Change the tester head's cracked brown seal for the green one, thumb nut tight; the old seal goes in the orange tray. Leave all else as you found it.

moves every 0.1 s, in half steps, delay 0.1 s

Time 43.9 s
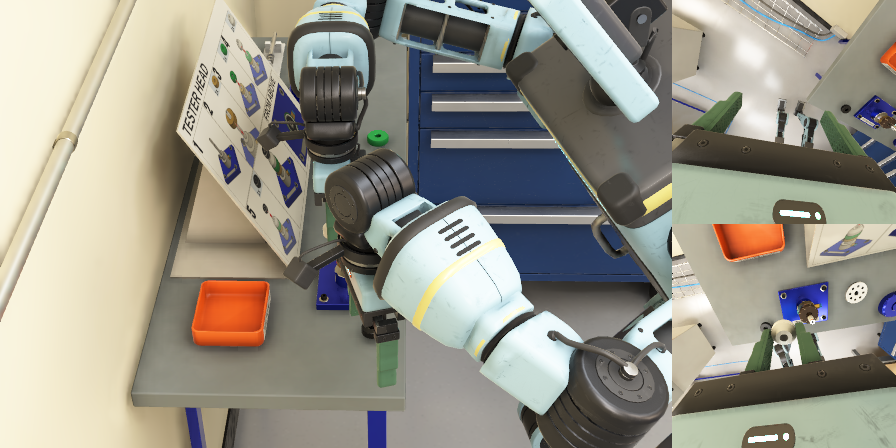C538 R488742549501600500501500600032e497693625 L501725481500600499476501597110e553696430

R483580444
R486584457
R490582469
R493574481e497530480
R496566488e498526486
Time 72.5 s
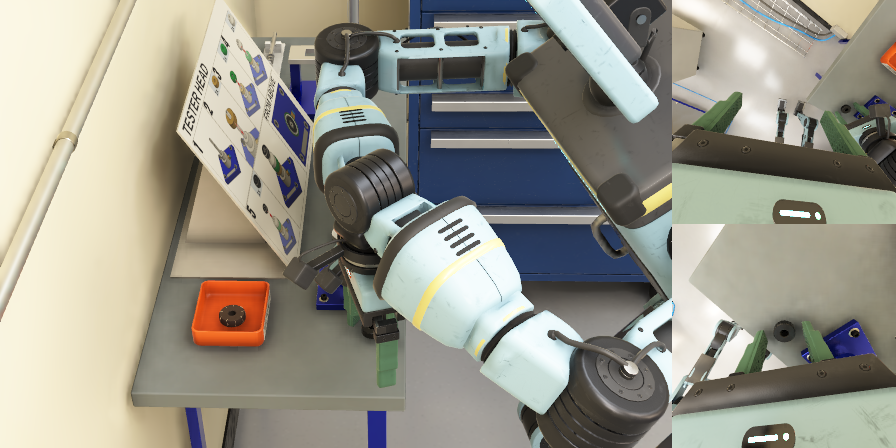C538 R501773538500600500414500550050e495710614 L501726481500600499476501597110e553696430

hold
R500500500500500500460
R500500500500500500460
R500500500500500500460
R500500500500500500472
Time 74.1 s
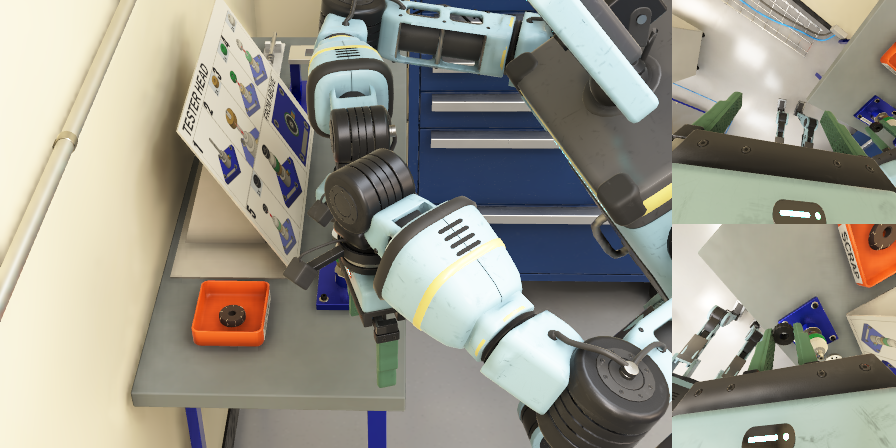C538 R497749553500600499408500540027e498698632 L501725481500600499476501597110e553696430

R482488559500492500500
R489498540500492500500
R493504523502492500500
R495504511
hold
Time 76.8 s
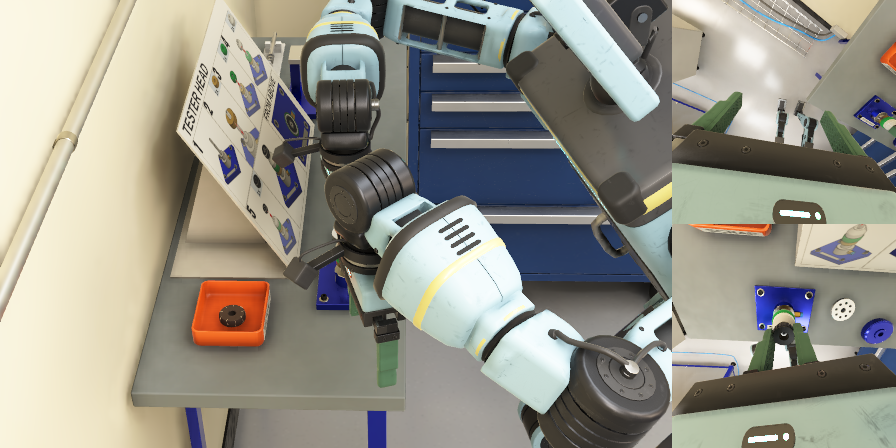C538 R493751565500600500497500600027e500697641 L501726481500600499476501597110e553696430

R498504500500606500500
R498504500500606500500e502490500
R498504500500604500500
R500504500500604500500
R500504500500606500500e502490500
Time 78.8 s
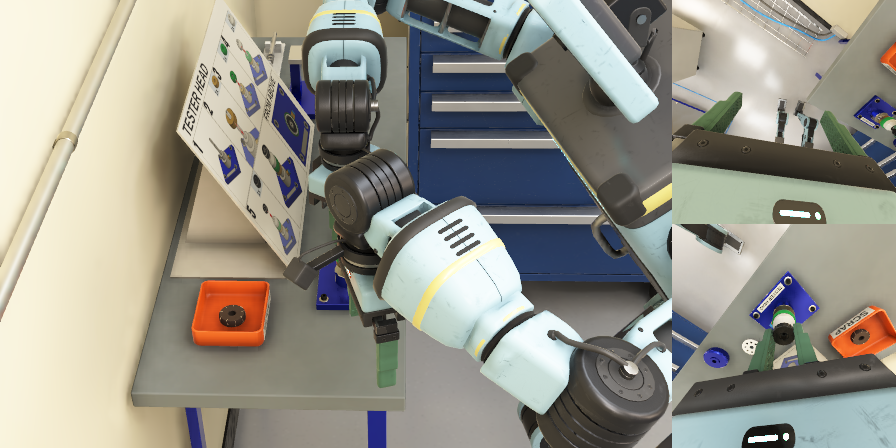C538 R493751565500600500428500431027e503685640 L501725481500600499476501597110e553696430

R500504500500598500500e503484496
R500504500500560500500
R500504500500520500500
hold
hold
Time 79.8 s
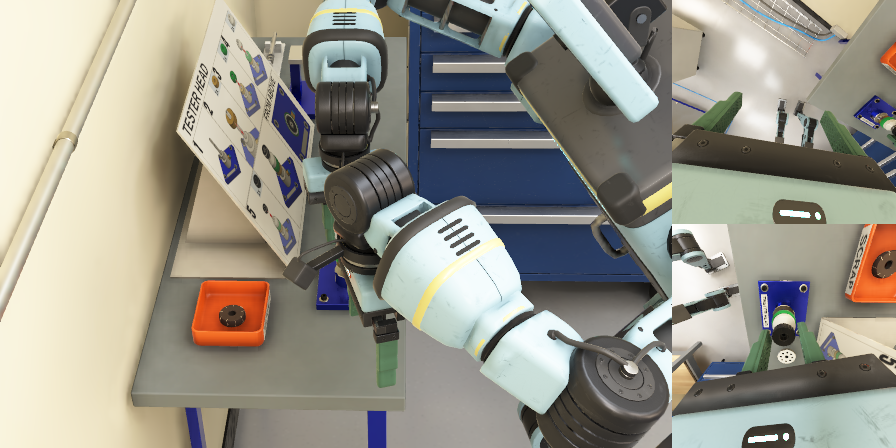C538 R493752565500600500402500482038e503683640 L501725481500600499476501597110e553696430

R500500500500430500500
R500500498500400500500
R500500500500392500500e496514501
R500498500500392500500
R500498500500390500500
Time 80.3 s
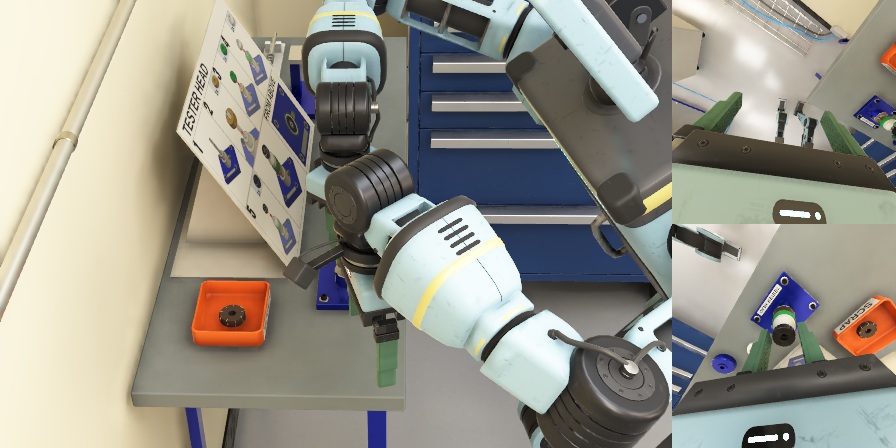C538 R493751565500600500450500413038e502687641 L501725481500600499476501597110e553696430

R500500500500390500500e498510500
R500500500500390500500
R500500500500390500500
R500500500500390500500
R500500500500390500500e498508500
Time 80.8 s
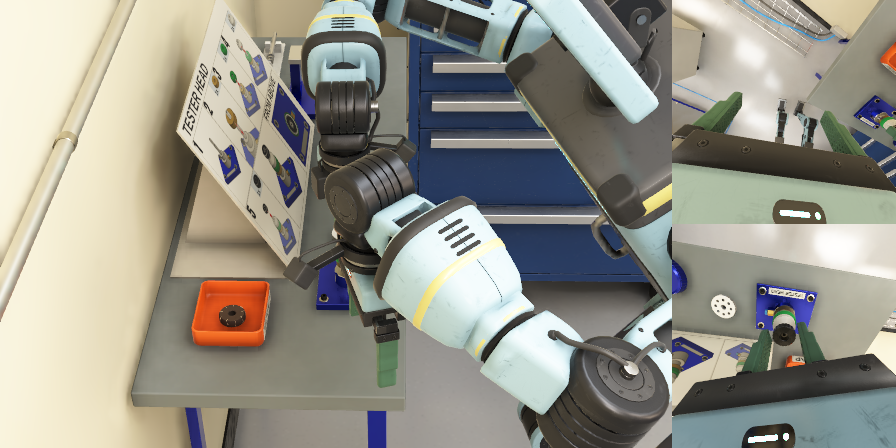C538 R493751565500600500550500413038e502691641 L501725481500600499476501597110e553696430

R500500500500390500500
R500500500500390500500
R500500500500392500500e498510500
R500500500500392500500
R500498500500390500500
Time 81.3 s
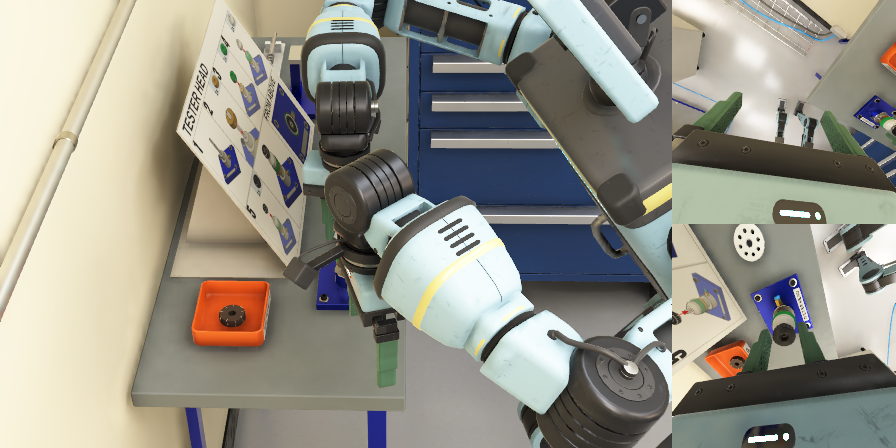C538 R493751565500600500600500499038e501693641 L501725481500600499476501597110e553696430

R500500500500390500500e498510498
R500500500500390500500
R500500500500390498500
R500500500500390498500e500504502
R500500500500392500500
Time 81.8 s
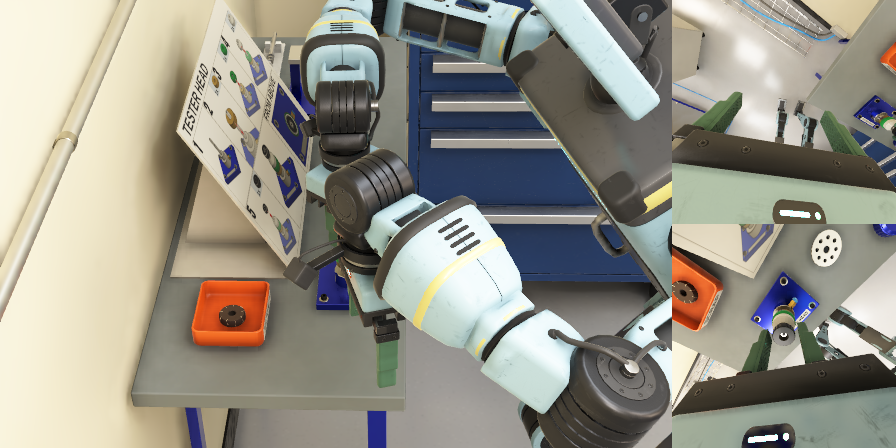C538 R493751565500600500551500586038e501696641 L501726481500600499476501597110e553696430

R500498500500392500500
R500498500500390500500
R500502500500390500500e498508500
R500500500500390500500
R500500500500390500500
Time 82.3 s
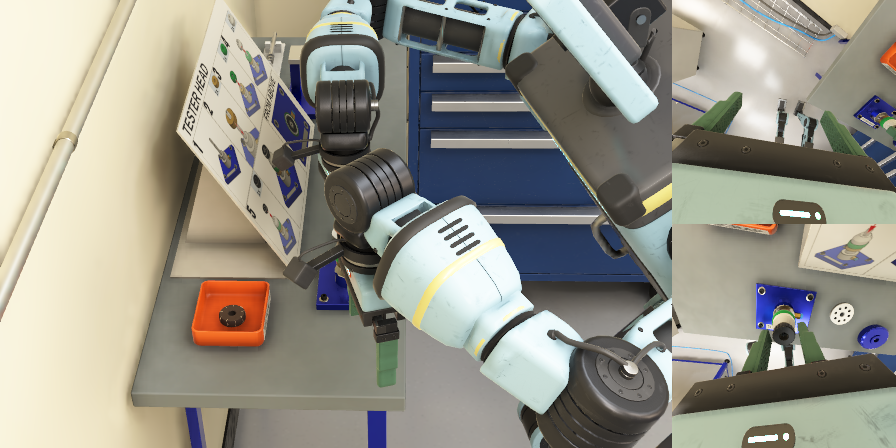C538 R493751565500600500442500582038e500698641 L501725481500600499476501597110e553696430

R500502500500390500500e498504500
R500500500500392500500
R500498500500416500500
R500498500500460500500
R500500500500490500500
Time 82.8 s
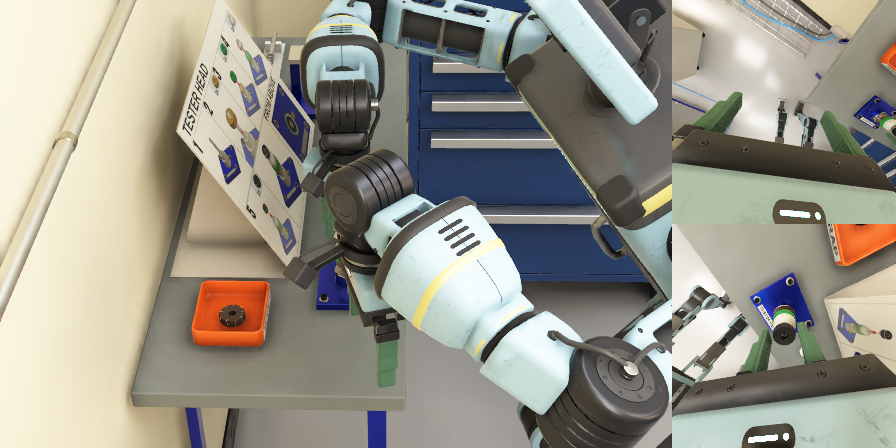C538 R493751565500600500403500526038e500700641 L501725481500600499476501597110e553696430

hold
hold
R500500500500500500462
hold
hold
hold
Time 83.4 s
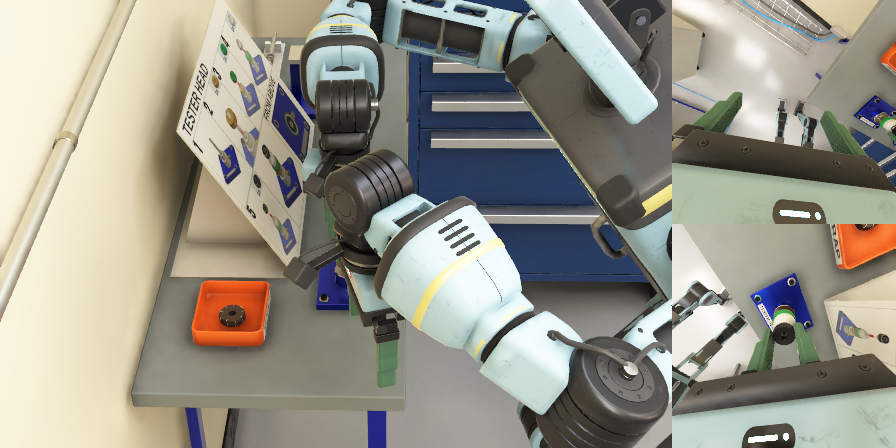C538 R493751565500600500403500525027e500700641 L501725481500600499476501597110e553696430

R500500500500526500500
R500500500500570500500
R500500500500600500500e500488500
R500500500500608500500
R500500500500610500500
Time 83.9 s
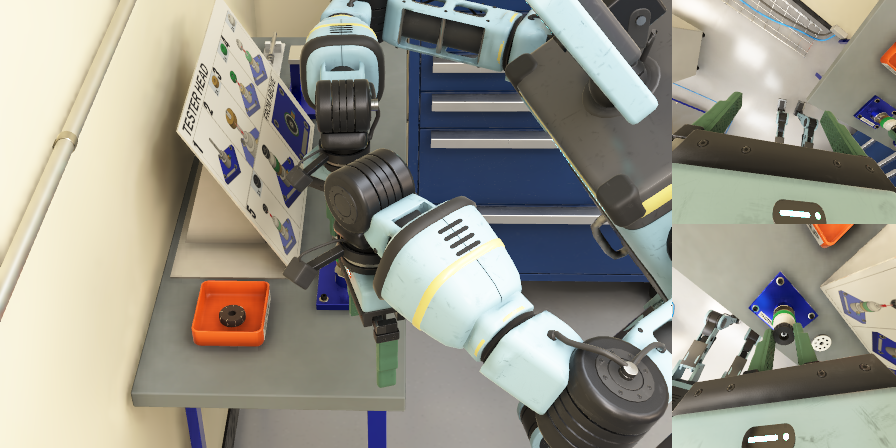C538 R493751565500600500431500572027e500699642 L501725481500600499476501597110e553696430

R500500500500610500500e502488498
R500500500500610500500
R500502500500610500500
R500502500500610500500
R500502500500610500500e502488498
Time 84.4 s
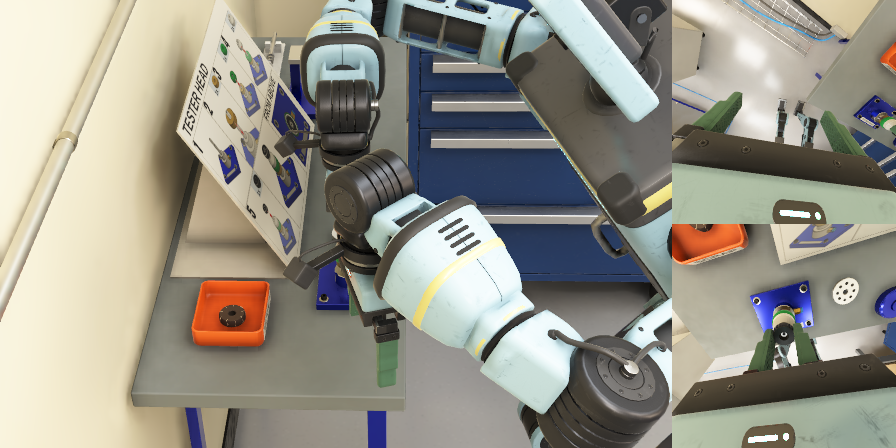C538 R493751565500600500538500593027e501697642 L501726481501600499476501597110e553696430

R500502500500610500500
R500502500500608500500
R500502500500608500500e502490500
R500502500500610500500
R500502500500610500500
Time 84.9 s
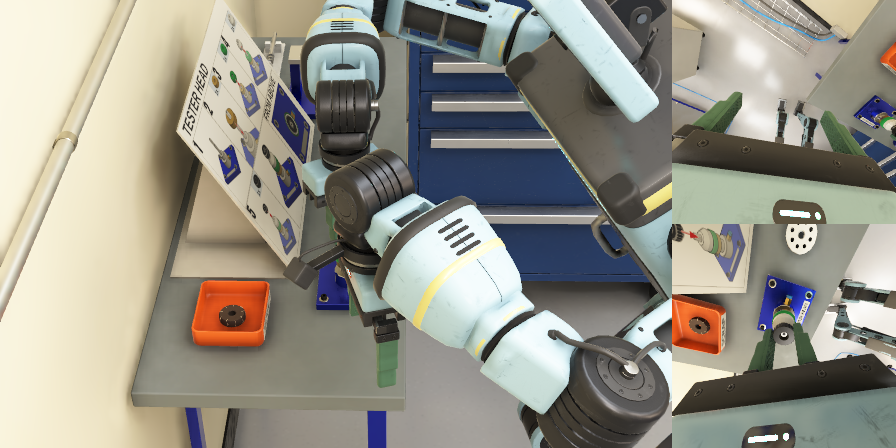C538 R493751565500600500597500525027e501694641 L501726481500600499476501597110e553696430

R500502500500610500500e501488496
R500502500500610500500
R500502500500610500500e501488496
R500502500500610500500
R500502500500610500500e504484497
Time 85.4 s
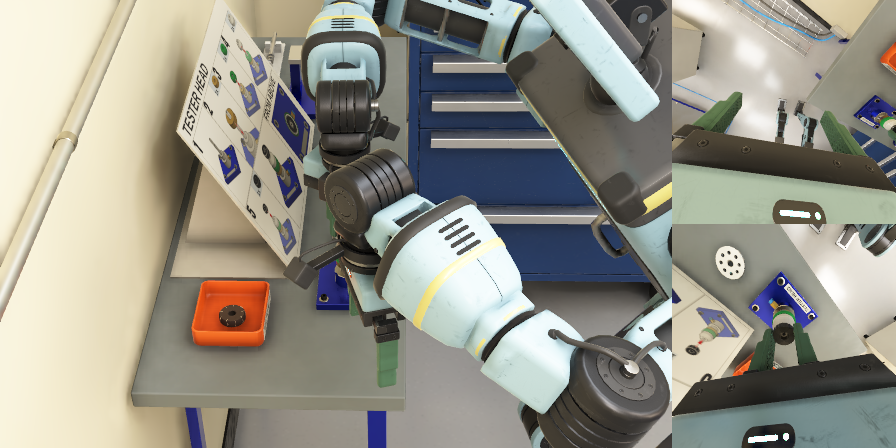C538 R493751565500600500562500422027e502691641 L501725481500600499476501597110e553696430

R500502500500610500500
R500502500500610500500
R500502500500610500500e504484497
R500502500500608500500
R500502500500608500500
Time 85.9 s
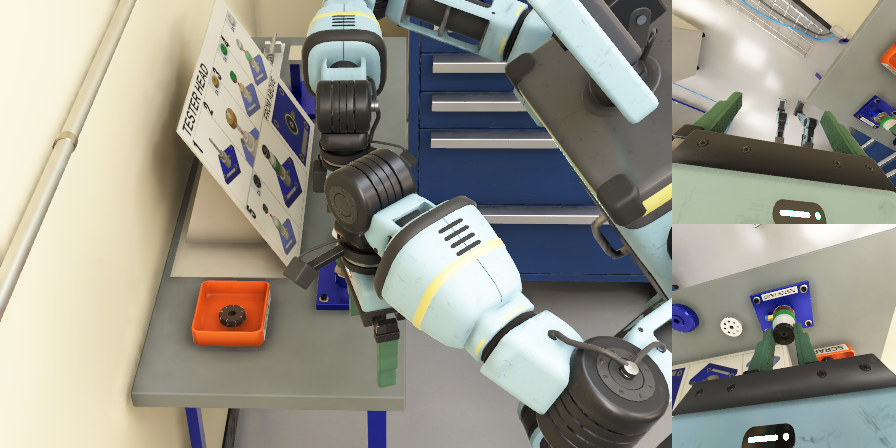C538 R493751565500600500474500404027e503687641 L501725481500600499476501597110e553696430

R500502500500610500500
R500502500500610500500e503484496
R500502500500610500500
R500502500500586500500
R500502500500540498500
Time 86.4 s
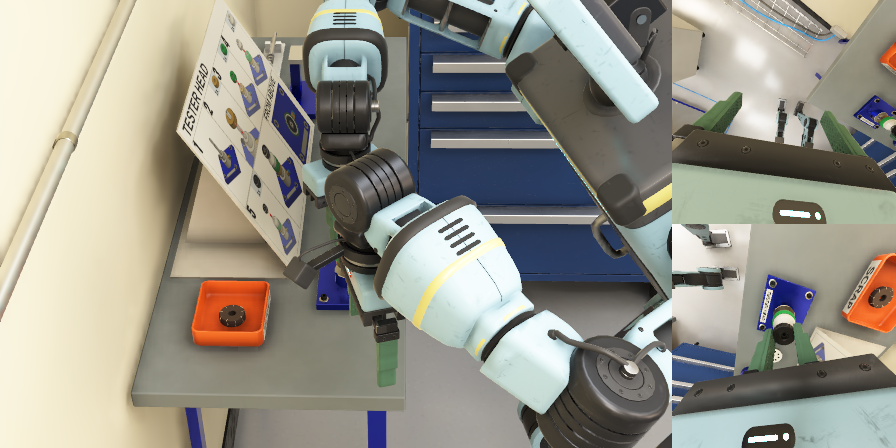C538 R493751565500600500404499472027e503683640 L501725481500600499476501597110e553696430

R500502500500510498500
hold
hold
R500502500500498500514
R500502500500498500511
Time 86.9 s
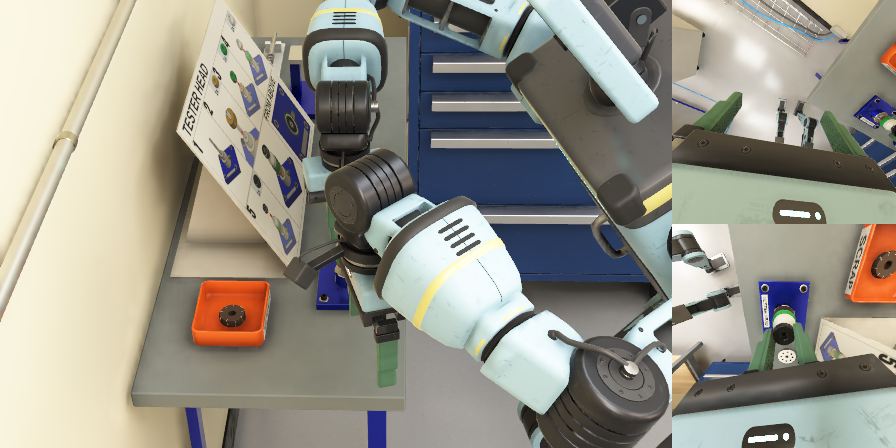C538 R493751565500600500402500482027e503683640 L501725481500600499476501597110e553696430

hold
hold
R500498500500476500500
R500498500500430500500e498506502
R500500500500400500500
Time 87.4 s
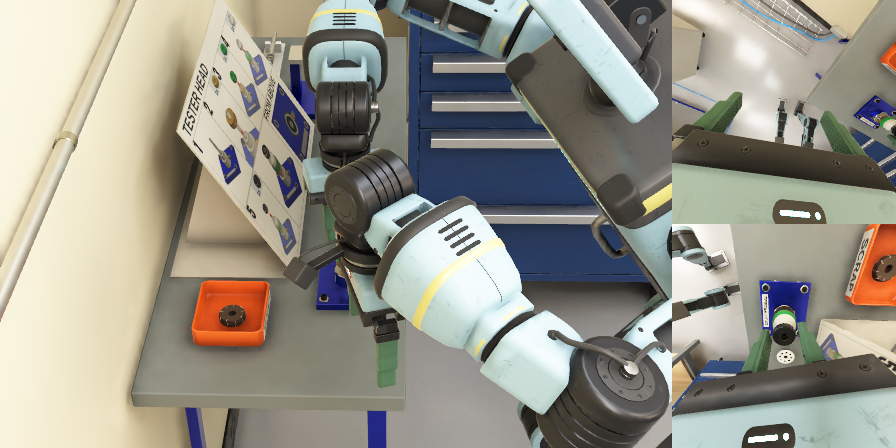C538 R493751564500600500406500467038e503684640 L501725481500600499476501597110e553696430

R500500500500392500500
R500500500500390500500e498510502
R498500500500390500500
R500500500500390500500
R500500500500390500500
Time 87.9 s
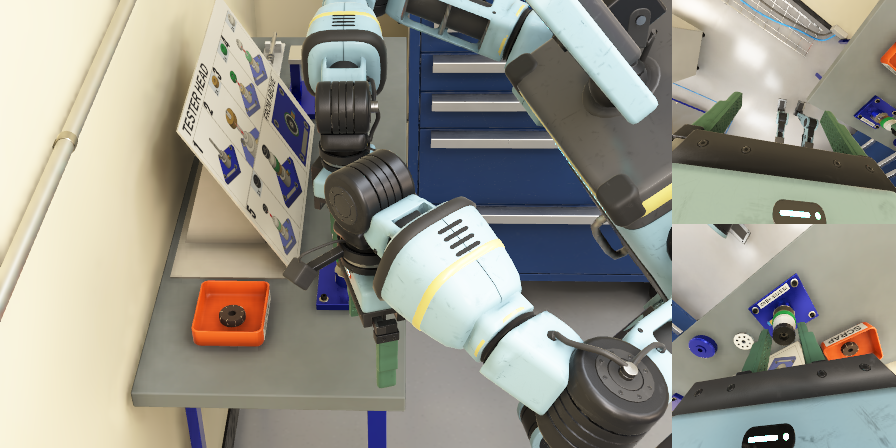C538 R493751565500600500480500402038e502688641 L501725481500600499476501597110e553696430

R500500500500390500500e498508502
R500500500500392500500
R500500500500392500500
R500502500500390500500
R500500500500390500500e498508502
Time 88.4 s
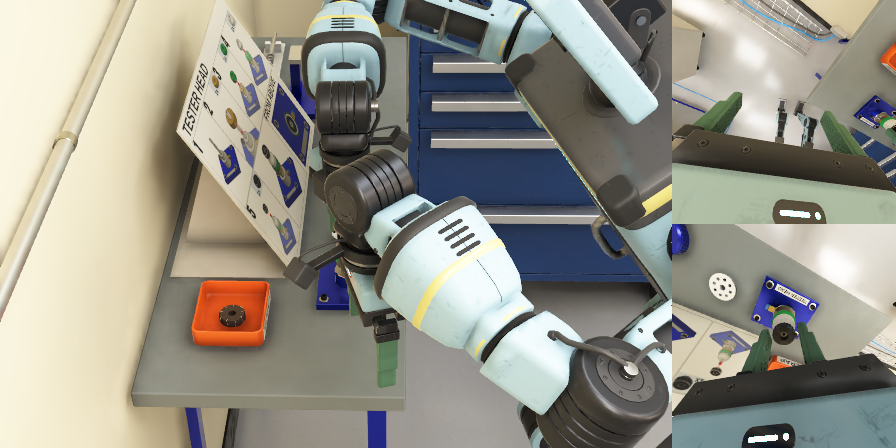C538 R493751565500600500574500433038e501692641 L501725481500600499476501597110e553696430

R500500500500390500500
R500500500500390500500
R500502500500390498500e498510500
R500500500500390500500
R500500500500390500500
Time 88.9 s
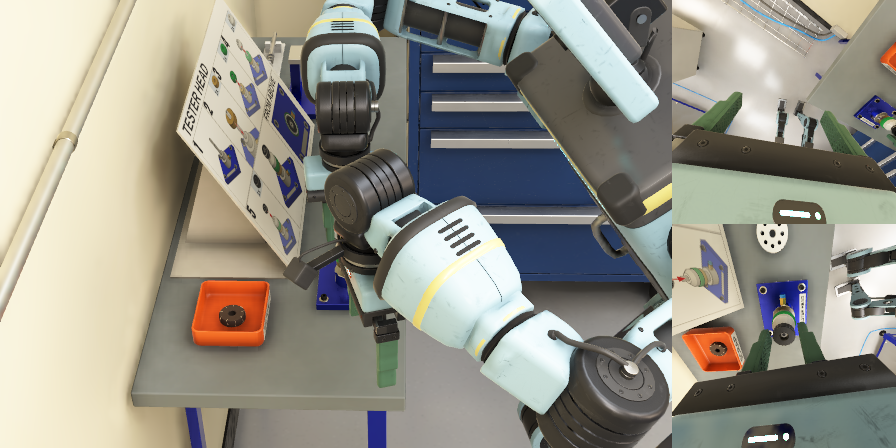C538 R493751565500600500595500530038e501694641 L501725481500600499476501597110e553696430

R500500500500390500500
R500500500500392500500e500504502
R500500500500392500500
R500498500500390500500
R500498500500390500500e498508498
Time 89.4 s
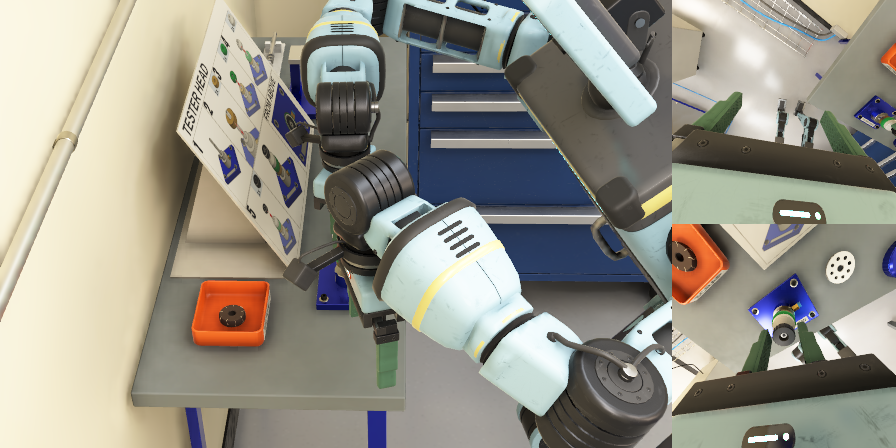C538 R493751565500600500522500598038e500697642 L501726481500600499476501597110e553697430

R500502500500390500500
R500502500500390500500
R500502500502390500500e498506498
R500498500500390500500
R500500500500390500500
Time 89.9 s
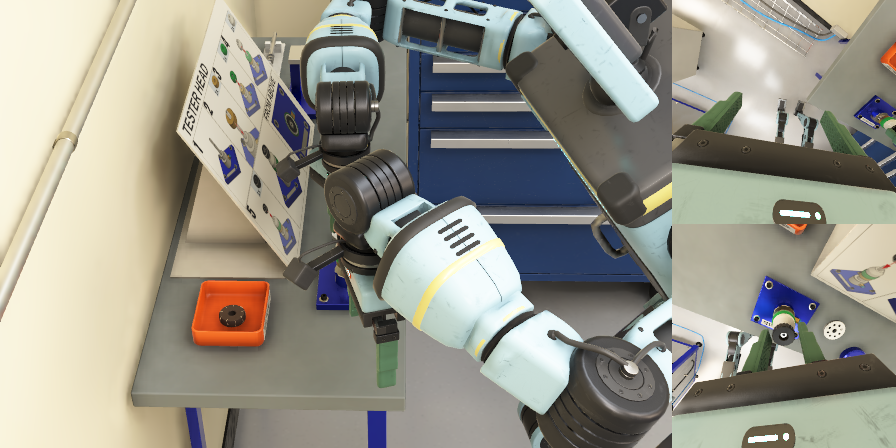C538 R493751565500600500426500568038e500700642 L501726481501600499476501597110e553696430

R500500500500416500500
R500500500500460500500
hold
hold
R500500500500500500462
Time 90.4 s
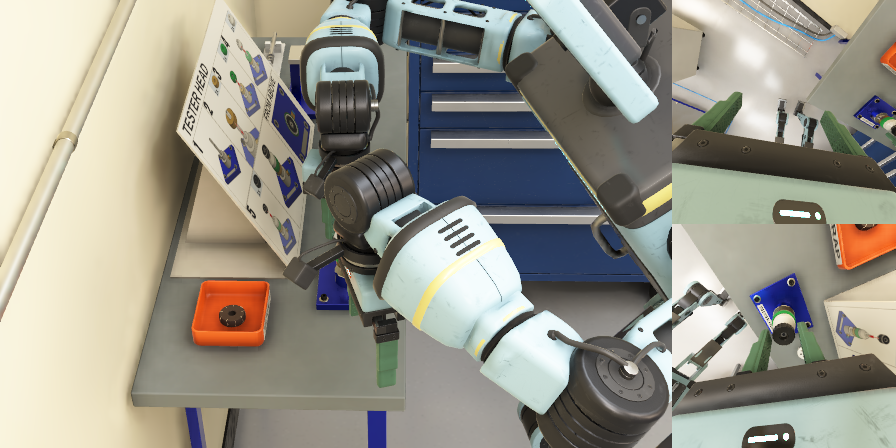C538 R493751565500600500403500525038e500701642 L501725481500600499476501597110e553696430

hold
hold
hold
R500500500500508500500e500490498
R500500500500548500500
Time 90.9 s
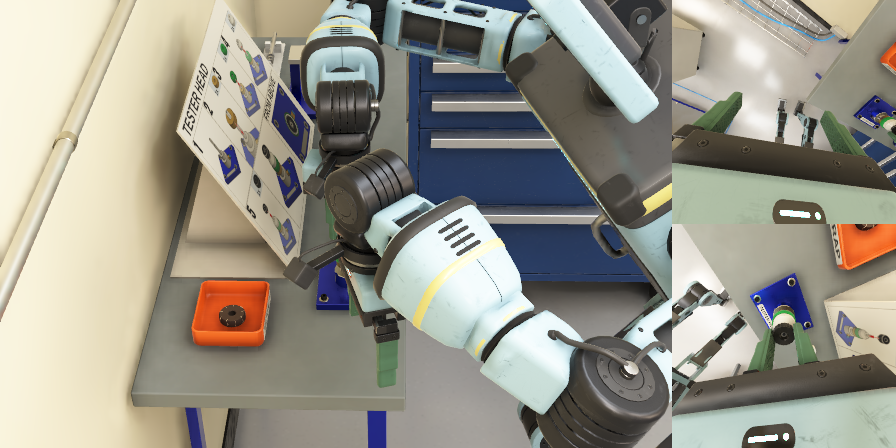C538 R493751565500600500404500527027e500700642 L501726481500600499476501597110e553697430

R500500500500588500500
R500500500500606500500
R500500500500610500500e500490498
R500500500500610500500
R500500500500610500500e502488500
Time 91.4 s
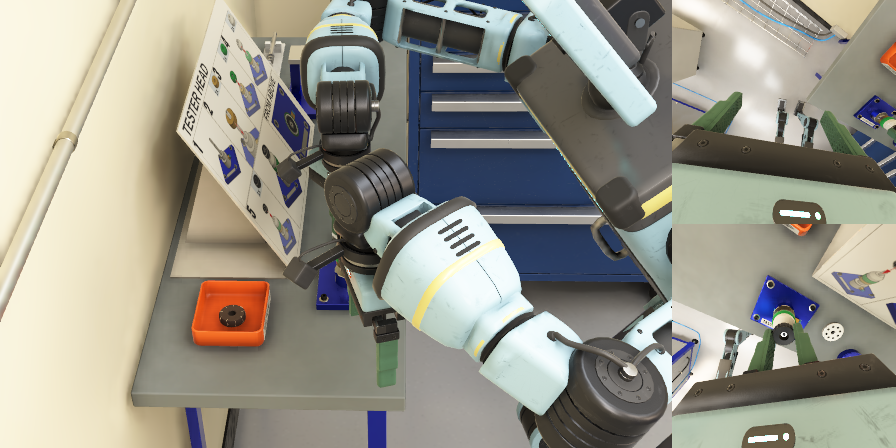C538 R493751565500600500456500590027e500698642 L501725481500600499476501597110e553696430

R500500500500610500500
R500500500500608500500
R500500500500610500500e502488502
R500500500500610500500
R500500500500610500500
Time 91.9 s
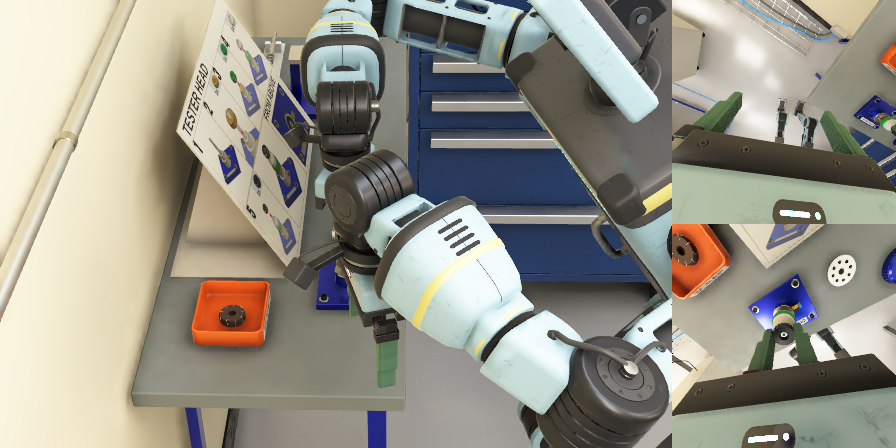C538 R493751565500600500556500583027e501696641 L501726481501600499476501597110e553696430

R500500500500610500500e502488500
R500500500500610500500
R500500500500610500500
R500500500500610500500e502490502
R500500500500608500500
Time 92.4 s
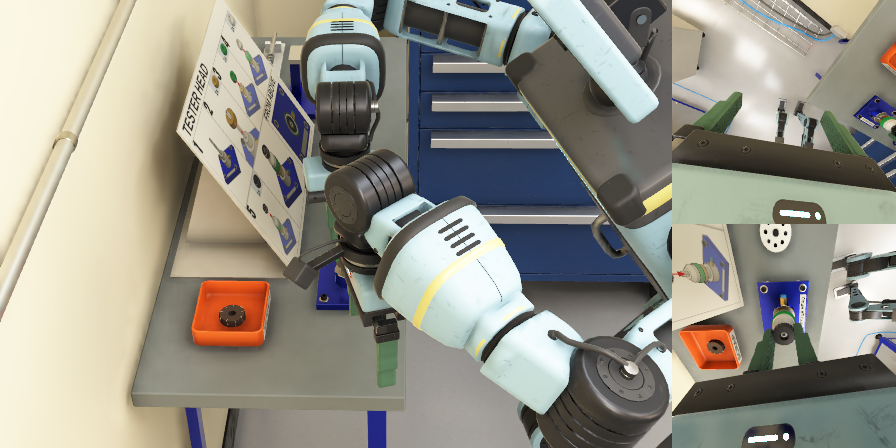C538 R493751565500600500600500493027e501693641 L501725481500600499476501597110e553696430

R500500500500608500500e502488498
R500500500500610500500
R500502500500610500500e504484499
R500502500500610500500
R500502500500610500500
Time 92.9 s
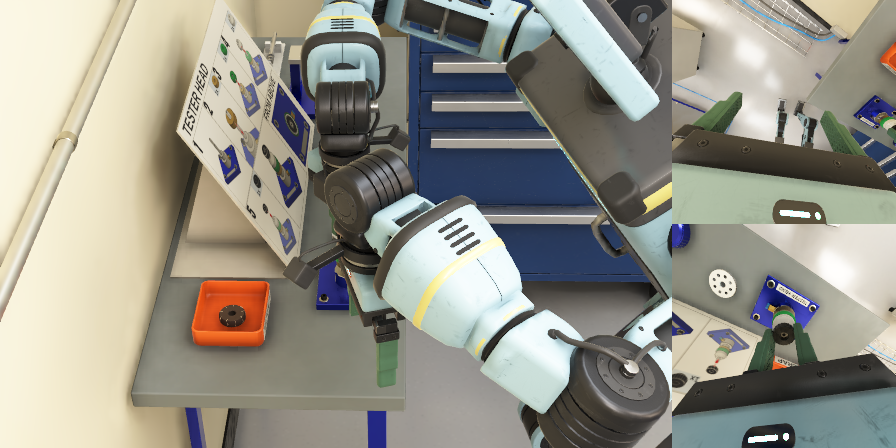C538 R493752565500600500535500406027e502690641 L501726481501600499476501597110e553697430

R500502500500610500500
R500502500500610500500e504482497
R500502500500610500500
R500502500500610500500
R500502500500610500500
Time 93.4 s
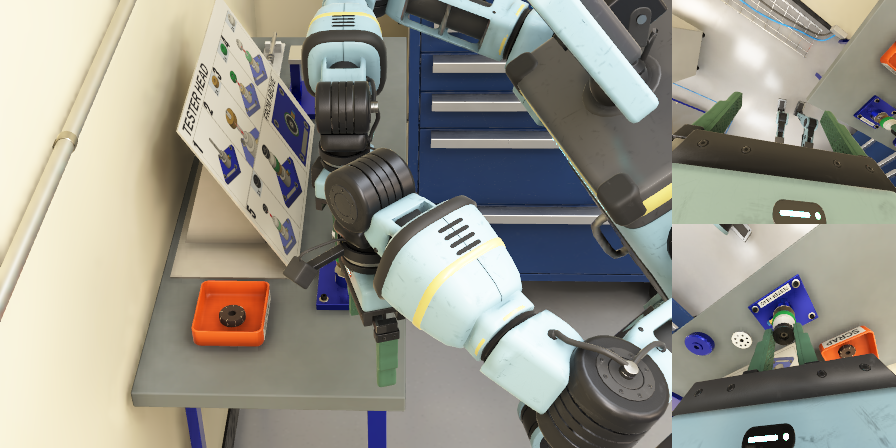C538 R493752565500600500445500416027e503686641 L501725481500600499476501597110e553696430

R500502500500610500500e503484496
R500502500500602500500
R500502500500564500500
hold
hold
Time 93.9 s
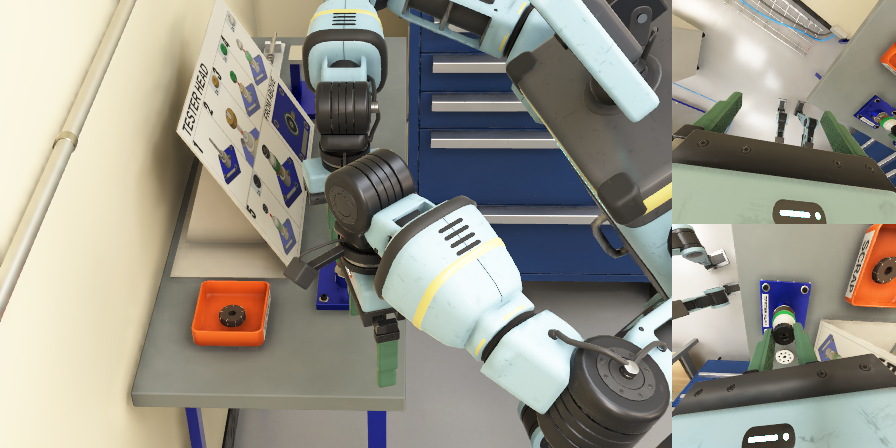C538 R493752565500600500402500481027e503684640 L501726481500600499476501597110e553696430

hold
R500502500500500500515
R500502500500500500511
hold
hold
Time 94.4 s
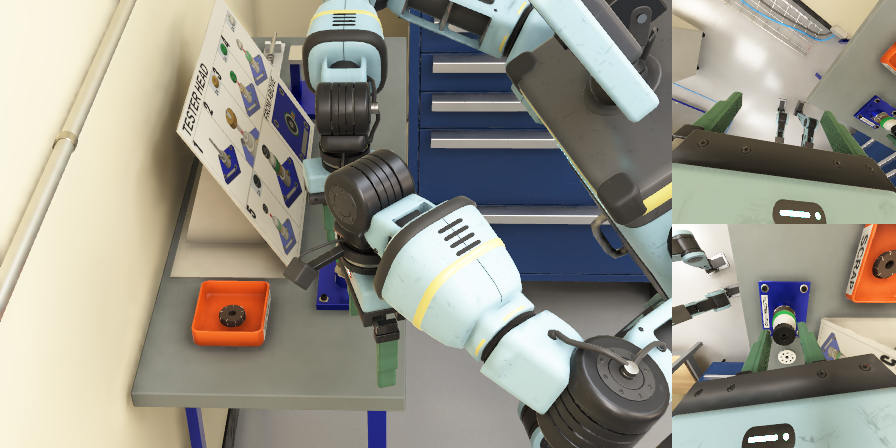C538 R493752565500600500402500482038e503684640 L501726481500600499476501597110e553696430

R500498500500474500500
R500498500500430500500
R500500500500400500500e498508502
R500500500500392500500
R500500500500390500500
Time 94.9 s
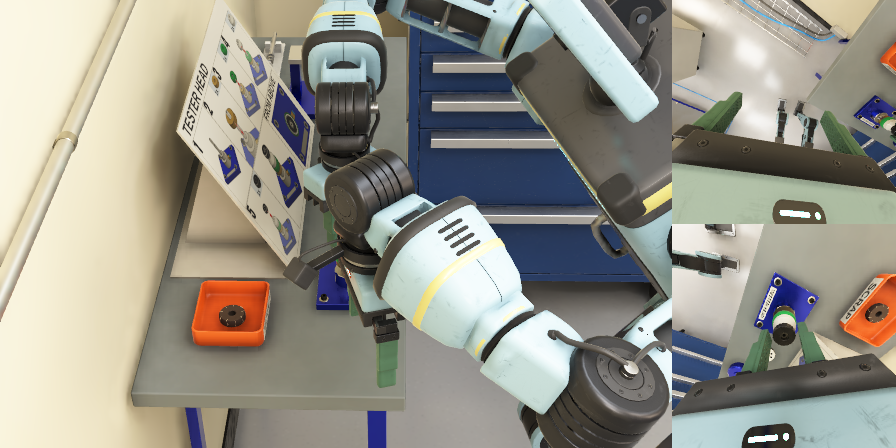C538 R493752565500600500442500419038e503686640 L501725481500600499476501597110e553696430

R500500500500390500500
R500500500500390500500e496514503
R500500500500392500500
R500500500500390500500
R500500500500390500500e498510502
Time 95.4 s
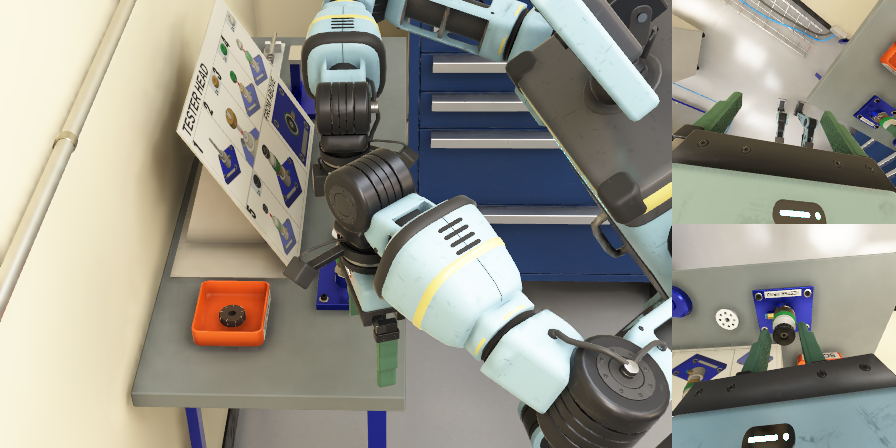C538 R493752565500600500531500405038e502691641 L501726481500600499476501597110e553696430

R500500500500390500500
R500500500500390500500
R500500500498390500500e500506502
R500502500500390500500
R500500500500392500500
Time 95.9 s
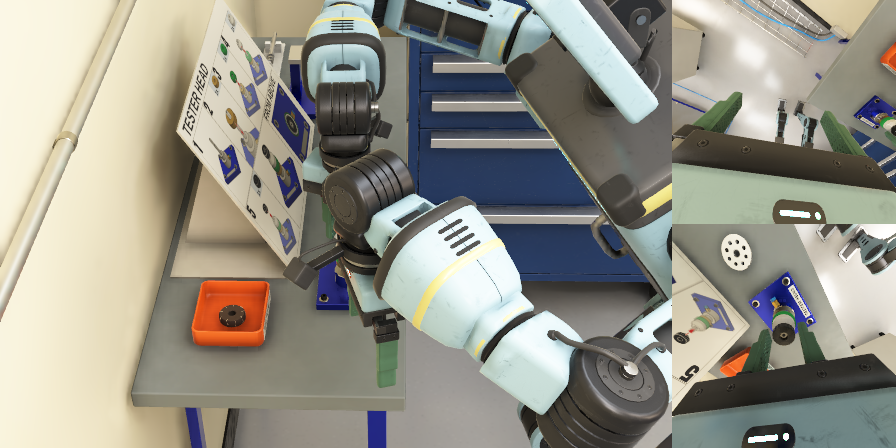C538 R493752565500600500598500479038e501693641 L501726481501600499476501597110e553697430

R500500500500392500500
R500500500500390500500e498510502
R500500500500390500500
R500500500500390500500e500504500
R500500500500390498500
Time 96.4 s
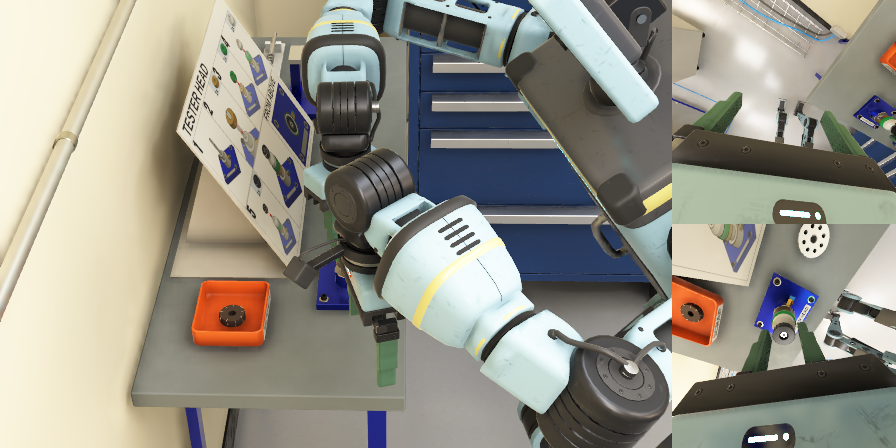C538 R493752565500600500567500574038e501696642 L501726481500600499476501597110e553697430

R500498500500390500500
R498500500500390500500e498508502
R500502500500392500500
R500500500500392500500
R500502500500390500500e498506498
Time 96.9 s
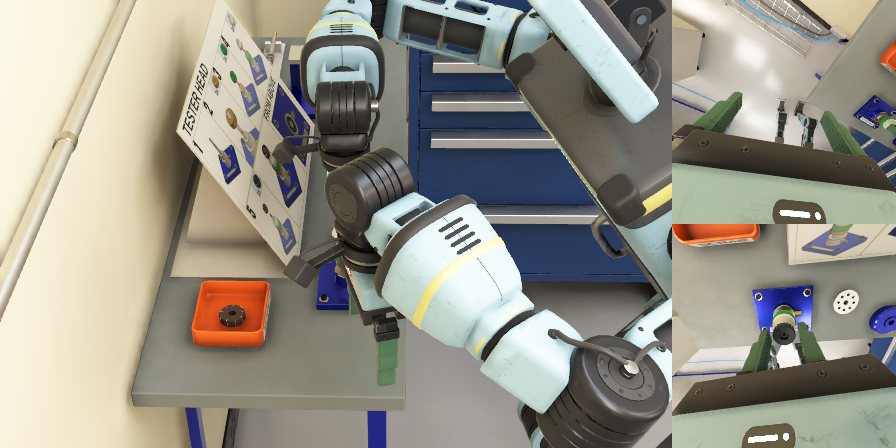C538 R493752565500600500471500596038e500699642 L501726481501600499476501597110e553696430

R500500500500390500500
R500500500500390500500
R500500500500390500500
R500500500500416500500e500500502
R500500500500460500500
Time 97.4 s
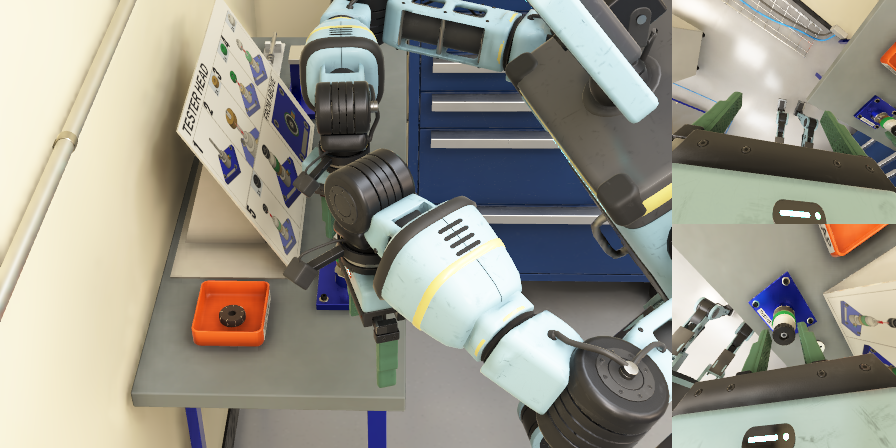C538 R493752565500600500405500530038e500700642 L501725481501600499476501597110e553696430

hold
hold
hold
R500500500500500500462
hold
hold
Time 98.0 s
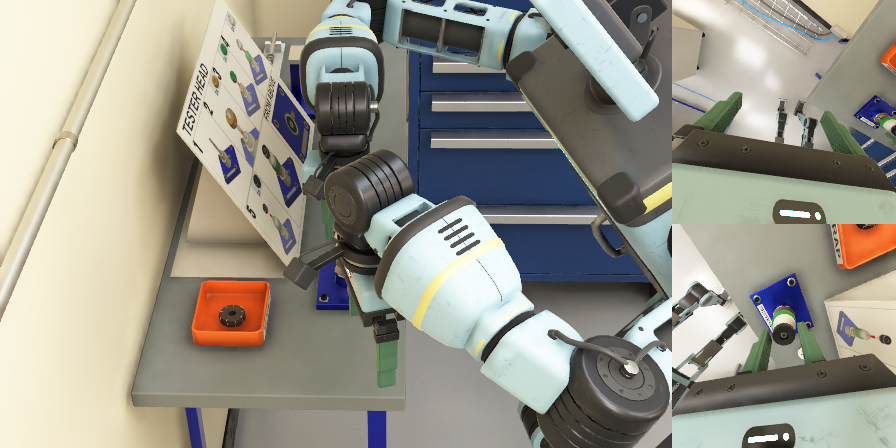C538 R493752565500600500403500525028e500700642 L501726481501600499476501597110e553696430

hold
R500500500500526500500
R500500500500570500500
R500500500500598500500
R500500500500608500500e500488500
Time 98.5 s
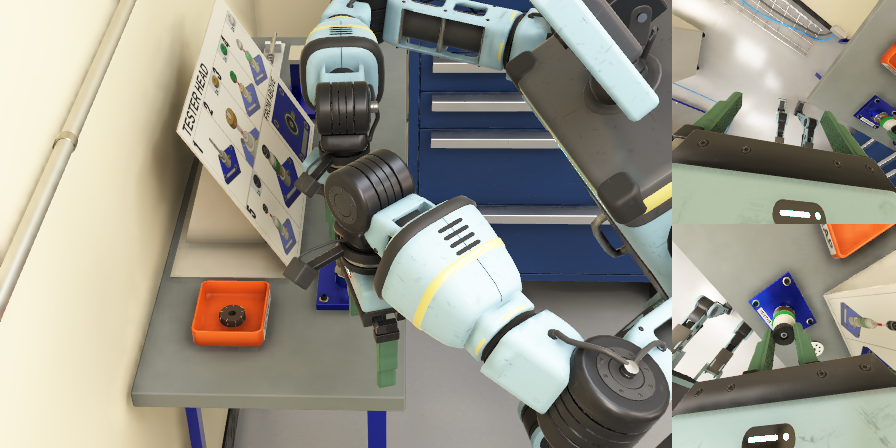C538 R493752565500600500418500557027e500700642 L501725481500600499476501597110e553696430

R500500500500610500500
R500500500502610500500
R500500500502610500500
R500500500500610500500e502490502
R500500500500610500500
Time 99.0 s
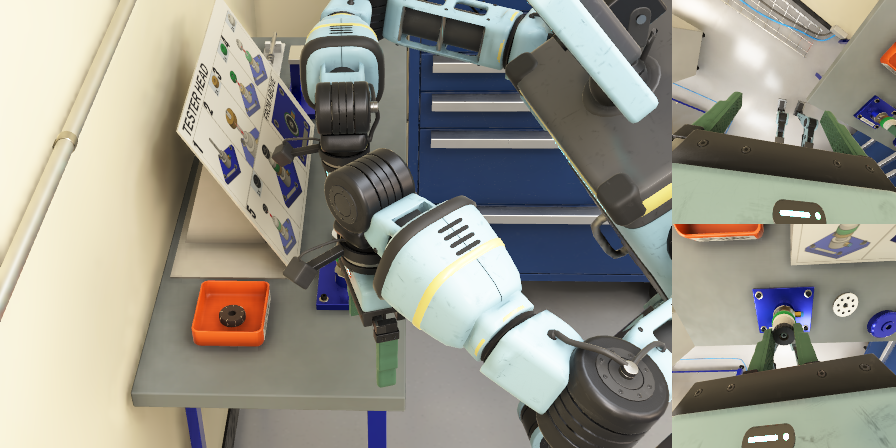C538 R493752565500600500507500600027e500698642 L501725481500600499476501597110e553696430

R500500500502610500500
R500500500502610500500e501484496
R500500500500610500500
R500500500500610500500
R500500500500610500500
